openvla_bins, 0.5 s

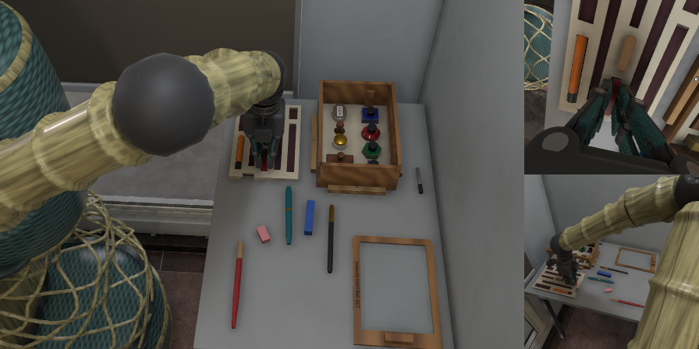R 6 -43 1363, 2 62 78, 100 5 -6, 12. Camera 1074, -1 -62 -78

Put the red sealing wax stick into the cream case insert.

128 129 129 128 128 128 20
